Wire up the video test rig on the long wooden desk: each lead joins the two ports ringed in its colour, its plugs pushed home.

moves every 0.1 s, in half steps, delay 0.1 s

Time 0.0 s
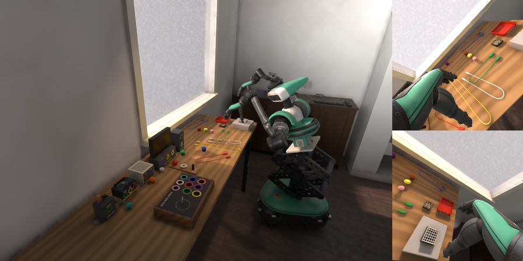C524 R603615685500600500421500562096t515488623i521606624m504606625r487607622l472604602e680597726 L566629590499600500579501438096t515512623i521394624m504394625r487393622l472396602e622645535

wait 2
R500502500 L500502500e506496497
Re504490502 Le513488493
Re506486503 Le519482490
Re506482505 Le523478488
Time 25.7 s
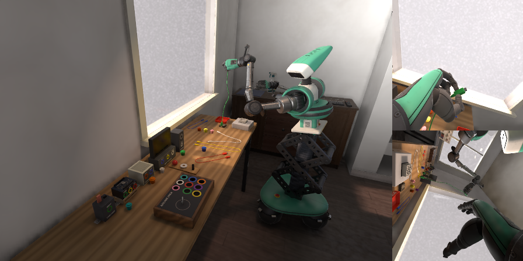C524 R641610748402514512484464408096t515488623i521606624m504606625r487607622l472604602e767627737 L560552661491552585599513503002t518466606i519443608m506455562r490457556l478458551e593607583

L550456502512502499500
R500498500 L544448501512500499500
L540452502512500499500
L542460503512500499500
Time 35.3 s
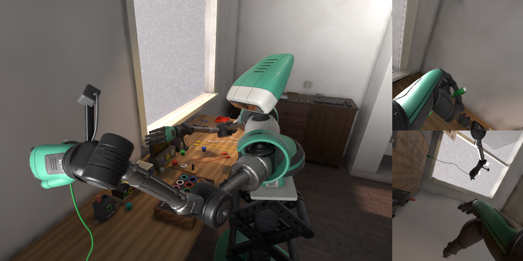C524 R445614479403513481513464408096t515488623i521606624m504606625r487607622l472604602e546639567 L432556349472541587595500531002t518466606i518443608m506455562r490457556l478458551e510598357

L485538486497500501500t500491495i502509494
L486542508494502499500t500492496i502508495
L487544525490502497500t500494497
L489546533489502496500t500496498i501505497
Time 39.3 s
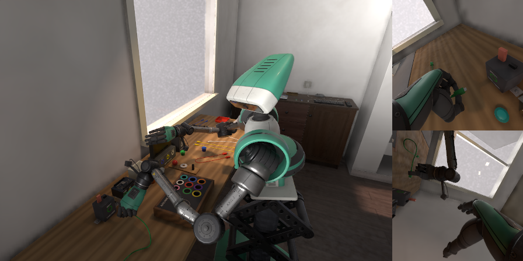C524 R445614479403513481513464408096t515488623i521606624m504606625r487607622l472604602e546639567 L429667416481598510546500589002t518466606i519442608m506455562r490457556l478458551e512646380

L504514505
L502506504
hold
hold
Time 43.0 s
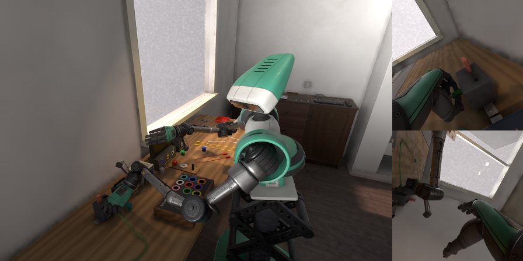C524 R445614479403513481513464408096t515488623i521606624m504606625r487607622l472604602e546639567 L409674424471596493543519588002t517466606i519442608m506455562r490457556l478458551e502643398

Lt503490495i502511494
hold
hold
L496500507i500511493
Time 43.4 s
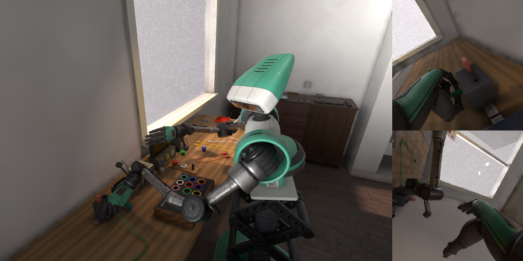C524 R445613479403513481513464408096t515488623i521606624m504606625r487607622l472604602e546639567 L409674424471595493542519589002t517465606i521442608m506455562r490457556l478458551e502643399

L494500510t504485492i501516489m500500501r499501501l500500501
L492500514t505479487i504522484
L489498514t505478486
L486498515t504476485i505523483r500499500
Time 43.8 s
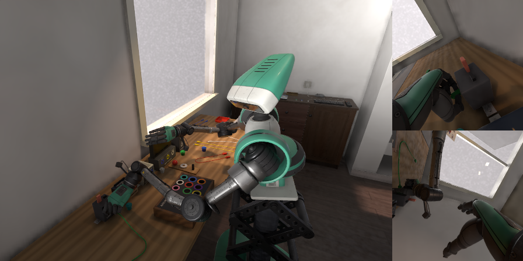C524 R445613479403513481513464408096t515488623i521606624m504606625r487607622l472604602e546639567 L408674425471596493542519589002t517466606i518442608m506455563r489458556l478458551e501642400

Lm500500499r500499499
Ll501500499
Li506524481
hold
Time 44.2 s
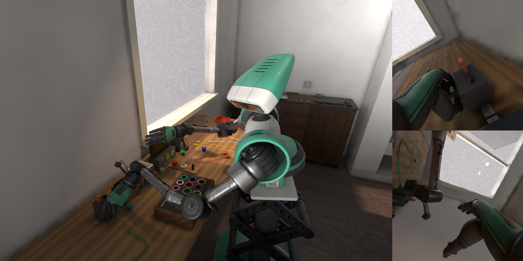C524 R445613479403513481513464408096t515488623i521606624m504606625r487607622l472604602e546639567 L407674426471596493542519589001t516464606i518441609m506455562r490457556l478458551e501642401

hold
L498498508
L499498506
L501500503
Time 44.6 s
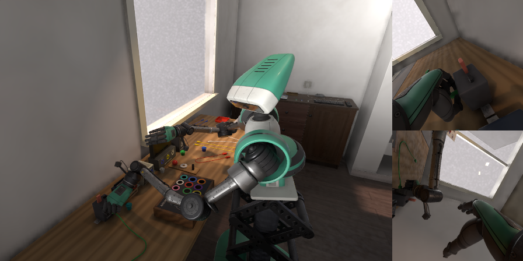C524 R445613479403513481513464408096t515488623i521606624m504606625r487607622l472604602e546639567 L407674426471595493542519589001t516464606i518441609m506455562r490457556l478458551e501642400

L502500501t505483490i505520486
L502500501t501494497i501508496
Lt499500500i500499500
Lt499501500
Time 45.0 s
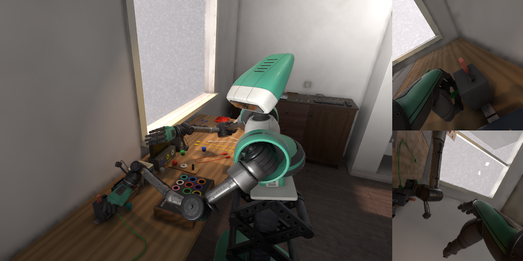C524 R445614479403513481513464408096t515488623i521606624m504606625r487607622l472604602e546639567 L408674425471595493543519588002t517465606i518441609m506455562r490457556l478458551e501642400

L502500501501500498500t500502500i500498500
L510498495510500495500t500503500i500498500
L517498487519498492500t500505500i499494499m500501502r500501501l500501501
L520498482521498492500t501503500m500501506r500501502
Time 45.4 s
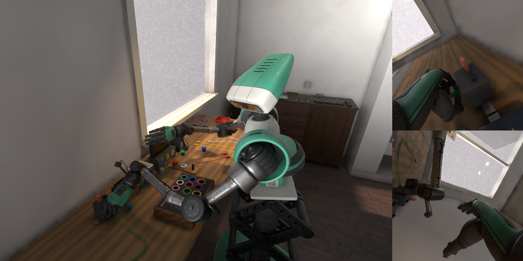C524 R445614480403513481513464408096t515488623i521606624m504606625r487607622l472604602e546639567 L409674425473596498543513589006t516467606i518438610m506455562r490457556l478458551e502643399

L521498485521500492500t502497500i501506498m500501511r500503510l501503509
L513498489513500494500i501506499
L505500496t501496500i501506499
Lt500498500i500505500m500500502
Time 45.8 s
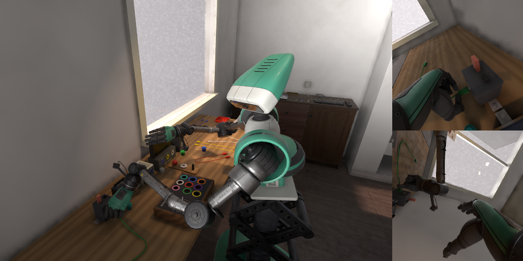C524 R445614479403513481513464408096t515488623i521606624m504606625r487607622l472604602e546639567 L413674423478597510543500590002t517466606i518440608m506457573r490460565l479461559e504644394

hold
Lt500503500i500501500
Lt501494496i502508495m500500499r500500499l500499499
Lt502484490i503515489m500500497r500500497l500500497
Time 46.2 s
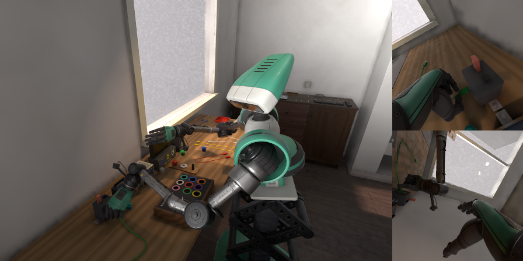C524 R445614479403513481513464408096t515488623i521606624m504606625r487607622l472604602e546639567 L413674423478597510543501590001t517466606i518443608m506457574r490460566l479461560e504644394

Lt503476485i505522484l501500497
L499498502t503477485m500500497r500500497l501500497
L498500503t503477484i505523483m500500497r500500497l501499497
L495500504m500500497
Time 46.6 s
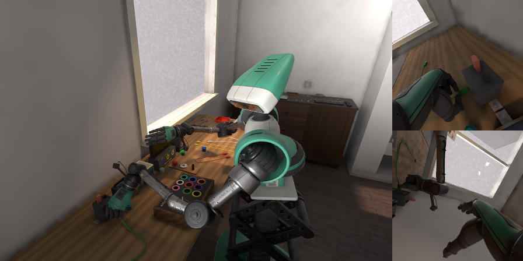C524 R445614479403513481513464408096t515488623i521606624m504606625r487607622l472604602e546639567 L413674423478597510543501590000t517465607i518443609m506457570r490460562l479461556e504644394

L493500508t504476483m500500497r500499497l500500498
L493498508i506523482m500500497r500499497l500500498
L494498506502500501500
Lm500500497r500499498l500499498
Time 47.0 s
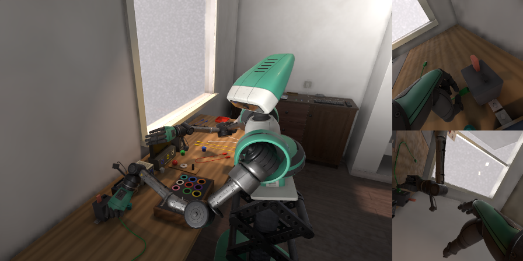C524 R445613479403513481513464408096t515488623i521606624m504606625r487607622l472604602e546639567 L412674423478597510542501591000t516465607i518443609m506457566r490459559l479460553e504644395

hold
hold
L492494509m500499499r500499499l500499499
L488494512
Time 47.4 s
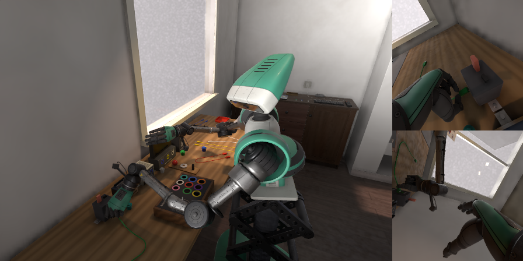C524 R445613479403513481513464408096t515488623i521606624m504606625r487607622l472604602e546639567 L412674423478597510542500591000t516465607i518443609m506457564r490459557l478459552e504644395

L486492515
L486494515
hold
Lt504480486i504519486m500499499r500499499
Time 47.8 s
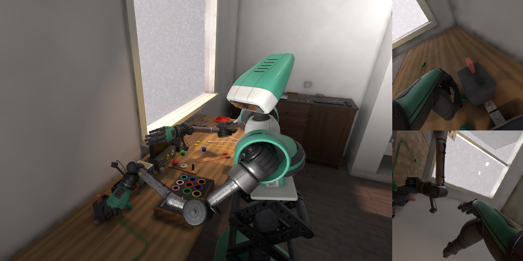C524 R445613479403513481513464408096t515488623i521606624m504606625r487607622l472604602e546639567 L410674425478597511543500590000t517460604i520449606m506456563r490458556l478459551e503644397

L500498500
hold
Lt504478485i504519485
Lt504477484
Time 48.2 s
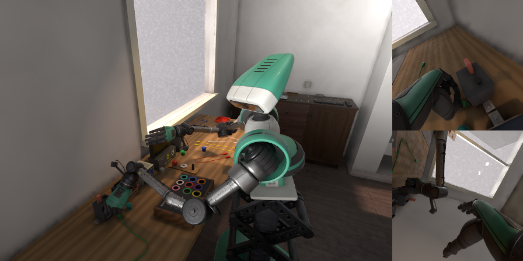C524 R445614479403513481513464408096t515488623i521606624m504606625r487607622l472604602e546639567 L410674425478597510543500590000t517459606i520450607m506455562r490457556l478458551e502643397

hold
Lt504480487i504517487m500500498r499499498l500499499
Lt503486491i503512491m500499497l500499498
Lt502491494i502508494r500499498
Lt501495496i501504497m500499498r500499498l500499498
Lt501500498i501500499
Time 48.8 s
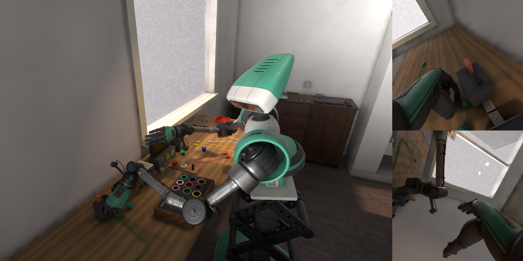C524 R445614479403513481513464408096t515488623i521606624m504606625r487607622l472604602e546639567 L410674425478597510543500590000t517459606i519449607m506454559r490456554l478457549e502643397

Lt501501499i501498500m500500501r500499500l500499500
Lt500506500i499492501m500501505r500501503l500501501
Lt500512501i499486501m500504509r500504507l501502506
Lt500513501i498485501m500502512r500503511l501504508
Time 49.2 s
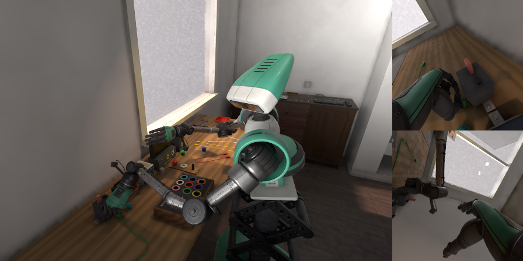C524 R445614479403513481513464408096t515488623i521606624m504606625r487607622l472604602e546639567 L410674425478597510543500590000t517463605i520444608m506455562r490457555l477457549e502643397

Li498491500m500500506
Lt500503500m500499506r500500505
L504492498r500500502l501500502
L509480496t500499500i500501500
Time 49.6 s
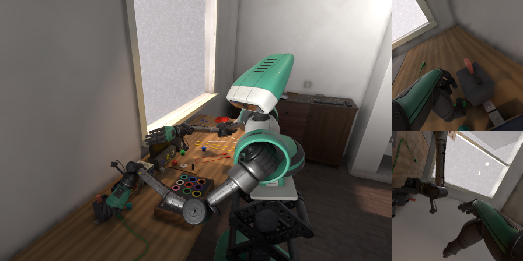C524 R445614479403513481513464408096t515488623i521606624m504606625r487607622l472604602e546639567 L410673425478597510543500590014t517474606i517432608m507456573r490460565l478461557e502643397

L522464490r500500501l500500502
L540448480l500500502
L557434471500502500500t500499500i500501500
L567422466501506498500
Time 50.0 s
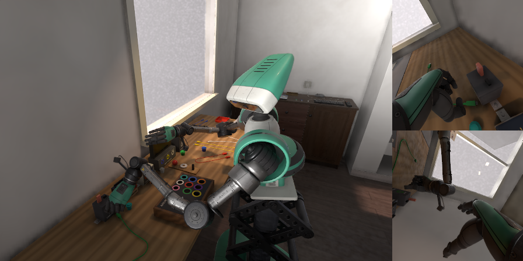C524 R445614479403513481513464408096t515488623i521606624m504606625r487607622l472604602e546639567 L418662421477597511543500590013t517473606i517433608m507456574r490460566l478461559e505644390

L571420463501518498500
L566424467500536500500e533484422
L557434471500544500500
L544448477502538501500
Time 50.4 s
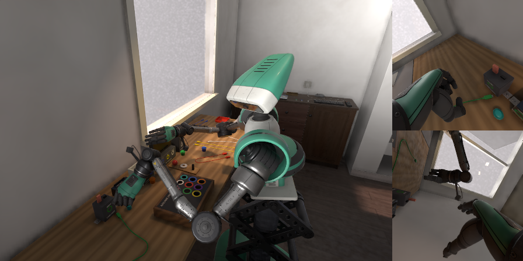C524 R445614479403513481513464408096t515488623i521606624m504606625r487607622l472604602e546639567 L432646415480597516562500579012t517472606i517434608m507456574r490460566l479461559e512641375

L527464486502526501500
L513482494500512500500
hold
hold
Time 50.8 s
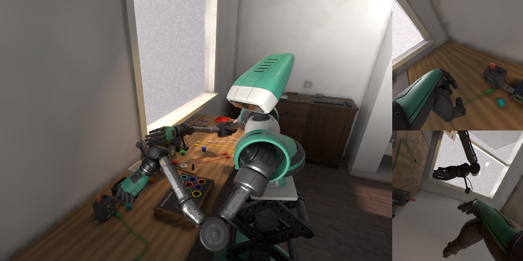C524 R445614479403513481513464408096t515488623i521606624m504606625r487607622l472604602e546639567 L436642413481596518571500571012t517472606i517434608m507456574r490460566l479461559e515640370

hold
L488510504501502498500t500499500
L473520514499506497500
L452536525498508499500
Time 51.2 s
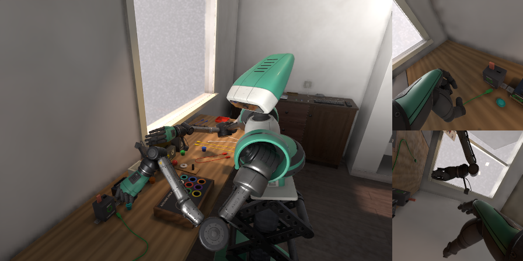C524 R445613479403513481513464408096t515488623i521606624m504606625r487607622l472604602e546639567 L433644414483597519572499569012t517472606i517434608m507456574r490460566l479461559e514640371

L438550533498510499500
L438562533500508500500
L449566527499506502500
L465568519499504502500
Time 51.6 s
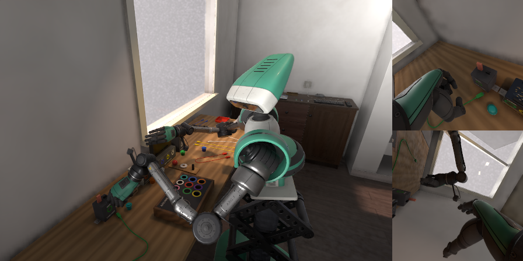C524 R445614479403513481513464408096t515488623i521606624m504606625r487607622l472604602e546639567 L422655420485597519576499565011t517472606i517434608m507456574r490460566l479461559e511642377

L478568513
L489554507e507510504
L492534505
L497516501
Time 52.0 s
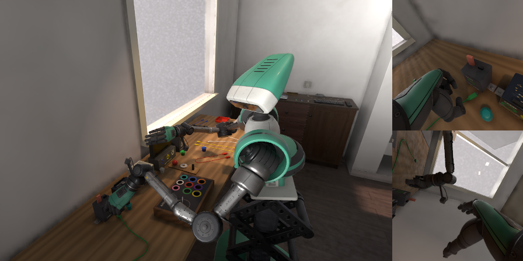C524 R445614479403513481513464408096t515488623i521606624m504606625r487607622l472604602e546639567 L417668423485597518577500564011t517472606i517434608m507456574r490460566l479461559e511645381

hold
hold
L500498500
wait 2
L500498500
hold
L500498500
hold
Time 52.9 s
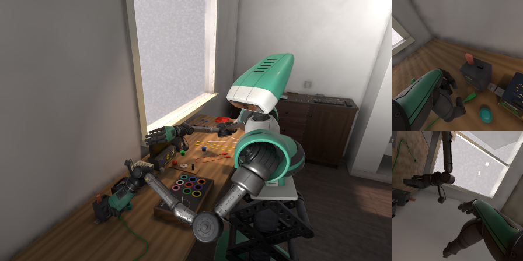C524 R445614479403513481513464408096t515488623i521606624m504606625r487607622l472604602e546639567 L417669423485597519577500564011t517472606i517434608m507456574r490460566l479461559e511645381

hold
L493514508
L488532516
L484550519
L484556519500502500500
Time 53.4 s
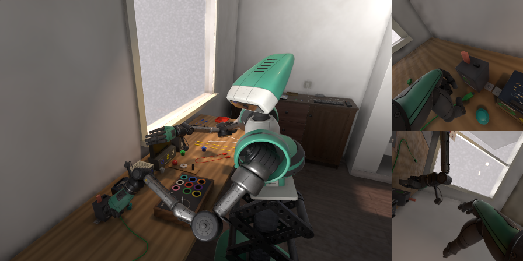C524 R445614479403513481513464408096t515488623i521606624m504606625r487607622l472604602e546639567 L414675425485597519577500564011t517472606i517434608m507456574r490460566l479461559e511646384

L491552511
L498542503
L500528500
L500514500
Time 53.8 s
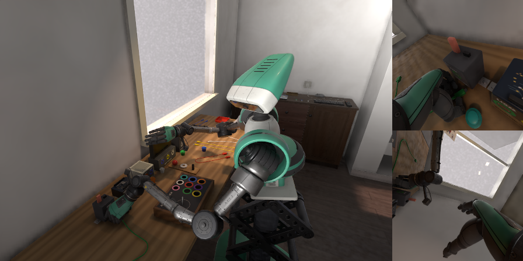C524 R445614479403513481513464408096t515488623i521606624m504606625r487607622l472604602e546639567 L413684427485597519577500563011t517472606i517434608m507456574r490460566l479461559e511649387

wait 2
L500506500500500500500
hold
Lt500498501i500502501
Lt500496501i500505501
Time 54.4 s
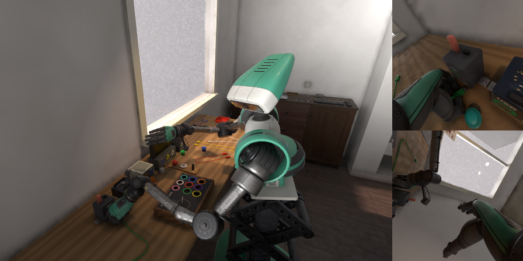C524 R445614479403513481513464408096t515488623i521606624m504606625r487607622l472604602e546639567 L413684427484597519577500564011t517472606i518434607m507456574r490460566l479461559e512649386

hold
Lt500496500i501505500
Li501505500
Li501505500
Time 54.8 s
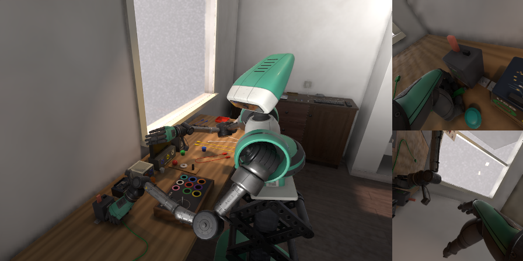C524 R445614479403513481513464408096t515488623i521606624m504606625r487607622l472604602e546639567 L413684427484597519577500564004t518468606i518440608m507456574r490460566l479461559e512649386

Lt500498500i500505500
Lt500499499i500502499
L502506501t501495497i501505497m500500497r500500497l500500498
Lt501491495i502508495l501500497
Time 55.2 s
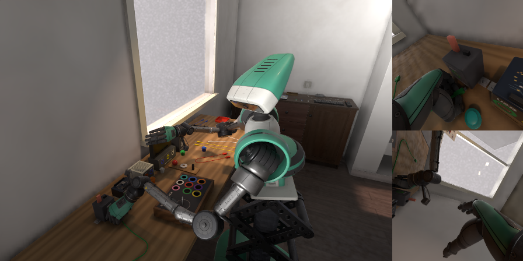C524 R445614479403513481513464408096t515488623i521606624m504606625r487607622l472604602e546639567 L413684427484597519577500564002t518467606i519442607m507456573r490460565l478461559e512649387

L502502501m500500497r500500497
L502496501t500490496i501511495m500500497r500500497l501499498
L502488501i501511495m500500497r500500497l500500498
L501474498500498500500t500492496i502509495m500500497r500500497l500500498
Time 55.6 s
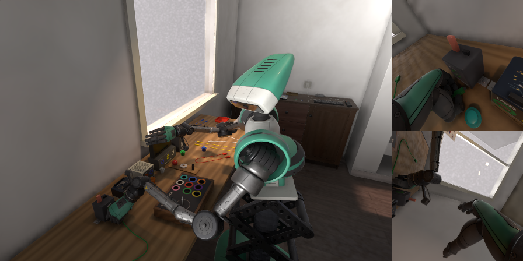C524 R445614479403513481513464408096t515488623i521606624m504606625r487607622l472604602e546639567 L413684427485597519577500564002t518466606i518442608m507456569r490460561l479460556e511649386

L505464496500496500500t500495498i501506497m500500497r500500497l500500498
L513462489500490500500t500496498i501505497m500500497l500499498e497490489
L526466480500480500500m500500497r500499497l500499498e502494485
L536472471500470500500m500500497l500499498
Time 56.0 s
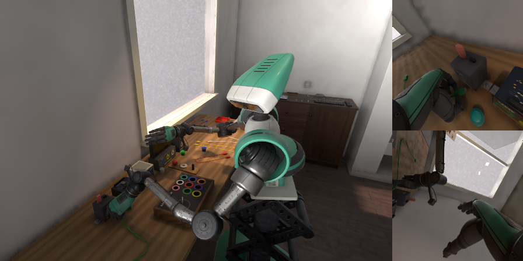C524 R445613479403513481513464408096t515488623i521606624m504606625r487607622l472604602e546639567 L416676424483597517572500570002t517466606i518442608m507456565r490460558l479459553e511647384

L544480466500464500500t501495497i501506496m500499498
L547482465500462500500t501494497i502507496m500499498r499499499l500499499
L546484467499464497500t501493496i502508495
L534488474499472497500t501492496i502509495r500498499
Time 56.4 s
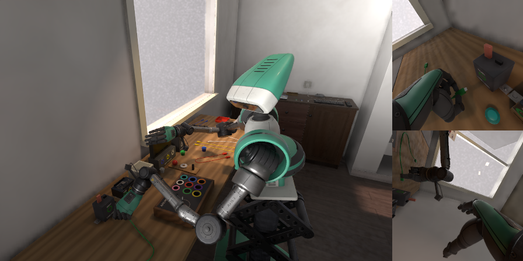C524 R445614479403513481513464408096t515488623i521606624m504606625r487607622l472604602e546639567 L424672418478597513553500585002t518466606i519443608m507455563r490459557l478458551e514649382

L522492483498482499500t501491495i501510494
L510496492498490499500t501492496i501509495r500499499
L504500498t500495497i500506497
Lt500496498i501505498
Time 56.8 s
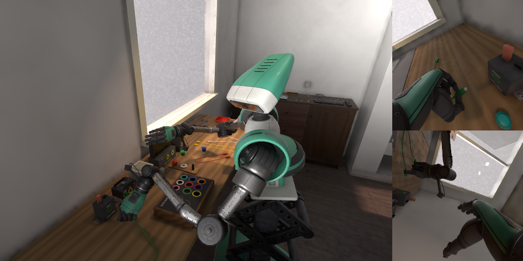C524 R445614479403513481513464408096t515488623i521606624m504606625r487607622l472604602e546639567 L428671415478597510543500591002t518466606i518443608m507455562r490457556l478458551e515650382

hold
L497500501
L487500506500502496500i501505497
L476502513500504488500
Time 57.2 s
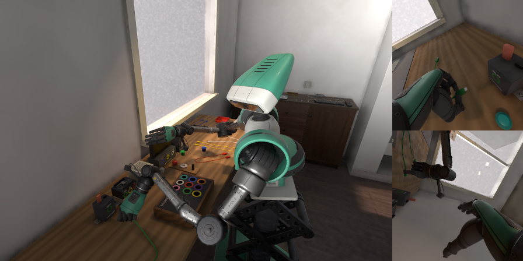C524 R445614479403513481513464408096t515488623i521606624m504606625r487607622l472604602e546639567 L428671415479597510543500590002t518466606i519443608m507455562r490457556l478458551e514649383

L456504523500506481500
L442504530499508478500
L445504530500508481500
L456502523498504487500t500494497i501507496
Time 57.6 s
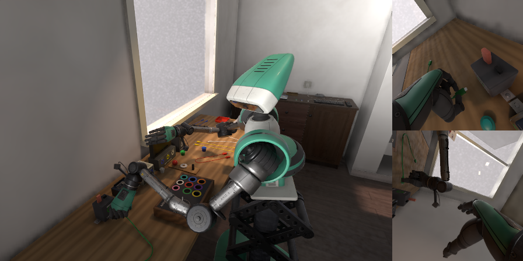C524 R445614479403513481513464408096t515488623i521606624m504606625r487607622l472604602e546639567 L417672421495599511547493588002t518466606i518443608m507455562r490457556l478458551e504644395

L472502516499502495500t500493496
L484500507t500492496i502509495
L495500501t500493497i501508496
Lt500496498i501505497
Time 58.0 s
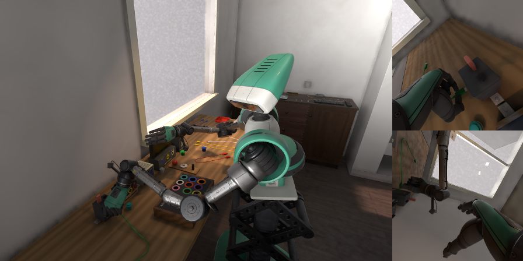C524 R445614479403513481513464408096t515488623i521606624m504606625r487607622l472604602e546639567 L413673423498599510548492588002t518466606i519443608m507455562r490457556l478458551e500641399

hold
hold
L497498501496498502500
L495498504491494504500
L493498508488494504500
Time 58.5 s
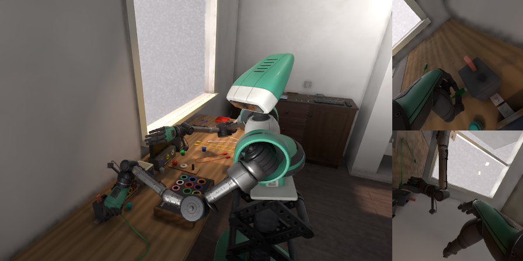C524 R445614479403513481513464408096t515488623i521606624m504606625r487607622l472604602e546639567 L413673423497600509547494588002t518466606i518443608m507455562r490457556l478458551e500641399

L491498507491496504500
L491498504495496504500
L492500505500498507500
L494500506504500512500
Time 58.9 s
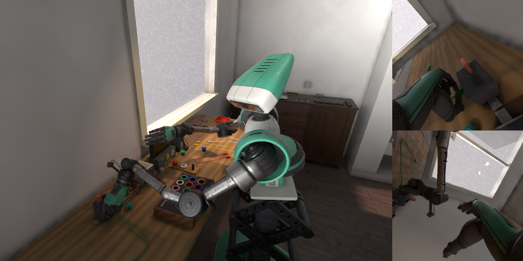C524 R445614479403513481513464408096t515488623i521606624m504606625r487607622l472604602e546639567 L411673424494600502544501590002t517466606i518443608m507455562r490457556l478458551e499640403

L495500504508500514500t501494497i501507496e509508482
Lt501493496
L500500500502500504500t501496498i501505498
hold
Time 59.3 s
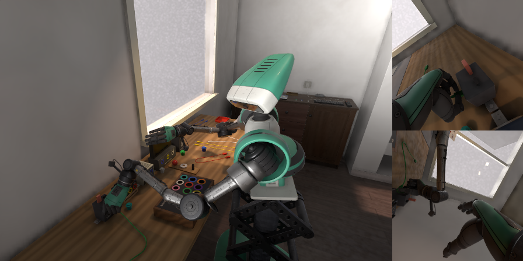C524 R445614479403513481513464408096t515488623i521606624m504606625r487607622l472604602e546639567 L410672425486599506543501590002t517466606i518443608m507455562r490457556l478458551e500641400

Li501505497
hold
hold
L504498498
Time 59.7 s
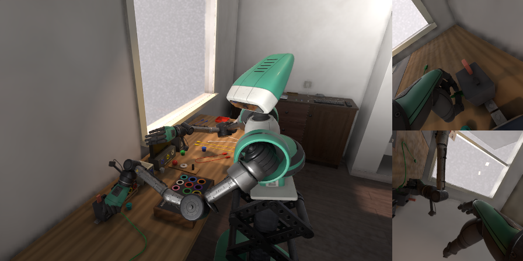C524 R445614479403513481513464408096t515488623i521606624m504606625r487607622l472604602e546639567 L410673425485599506544501590002t518466606i518443608m507455562r490457556l478458551e500641400

L509498496
L512500496503500507500
L511500493507500516500
L509500493512500523500
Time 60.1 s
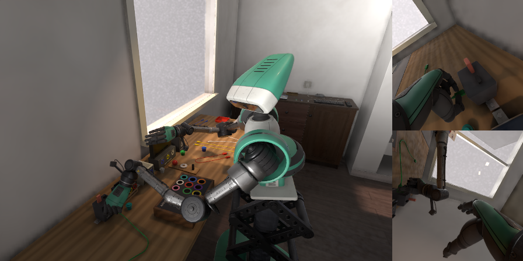C524 R445614479403513481513464408096t515488623i521606624m504606625r487607622l472604602e546639567 L412673424482598508544501590002t518467607i518443608m507455562r490457556l478458551e503644396

L507500497514500527500
L507502497514500527500
L507502497514500527500
L505502499512500523500
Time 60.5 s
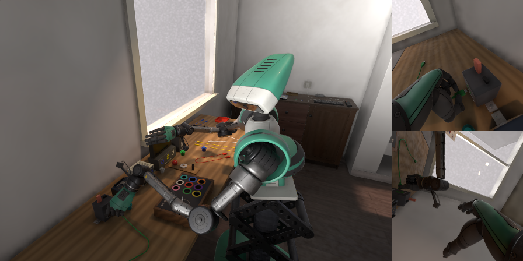C524 R445614479403513481513464408096t515488623i521606624m504606625r487607622l472604602e546639567 L412673424465592516544501590002t518467607i518443608m507455562r490457556l478458551e509648391

L503500499509500517500
L502500501504500509500
hold
hold
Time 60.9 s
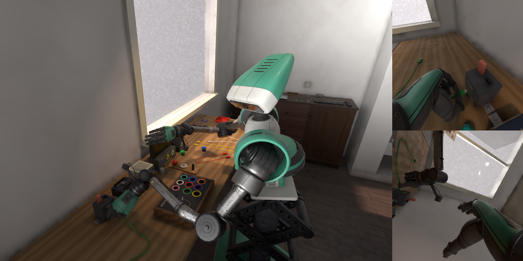C524 R445614479403513481513464408096t515488623i521606624m504606625r487607622l472604602e546639567 L412673424453586521544501590002t518467607i518443608m507455562r490457556l478458551e514651387

hold
L498498499499500497500
L497496501497500493500
L495496501494502487500
L493496503491504483500
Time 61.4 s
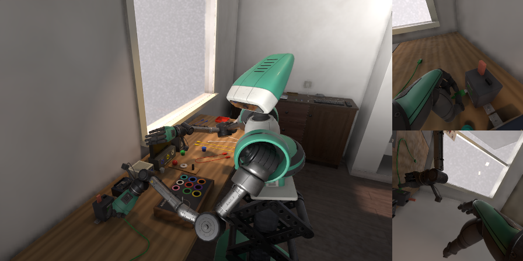C524 R445614479403513481513464408096t515488623i521606624m504606625r487607622l472604602e546639567 L412672424455587520543501590002t518467607i518443608m507455562r490457556l478458551e513651388

L495496501492502486500
L496496500495502490500
hold
hold
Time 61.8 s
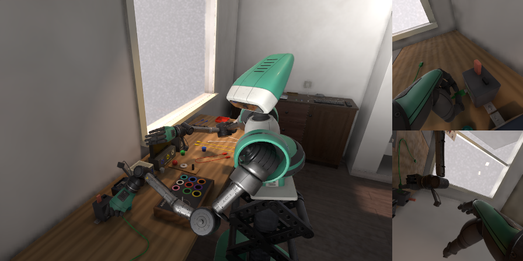C524 R445614479403513481513464408096t515488623i521606624m504606625r487607622l472604602e546639567 L411672424465592516546501589002t518467607i518443608m507455562r490457556l478458551e509648391

L502500501
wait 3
L499500502
L496500502
L495498504
